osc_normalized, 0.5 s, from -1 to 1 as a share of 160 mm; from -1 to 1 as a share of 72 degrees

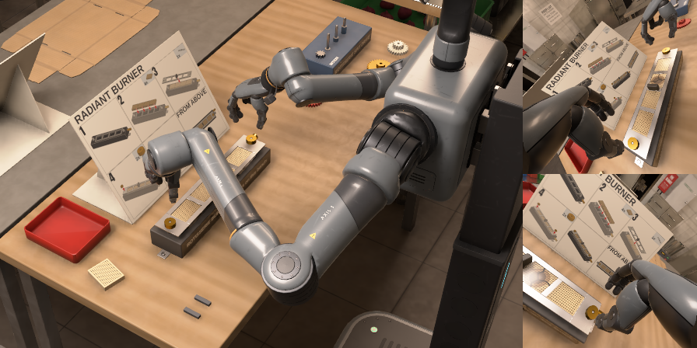R 526 -49 958, 0 0 -100, 100 -3 0, 47, tips 17 15 124, 26 78 125, 6 79 125, -13 41 67. L 539 288 1005, 0 -1 -100, -77 63 -1, 47, tips 17 -15 124, 26 -78 125, 6 -79 125, -13 -40 66. Camera -265 1338 2277, 35 -64 -69, -88 -48 0

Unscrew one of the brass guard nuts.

[0.001, 0.003, -0.048, 0.000, 0.000, 0.000, 0.02, 0.000, 0.000, 0.000, 0.000, 0.000, 0.000, 0.000, 0.000, 0.000, 0.000, 0.000, 0.000, 0.012, 0.012, -0.306, -0.001, -0.003, -0.099, 0.02, 0.000, 0.000, 0.000, 0.000, 0.000, 0.000, 0.000, 0.000, 0.000, 0.000, 0.000, 0.000]
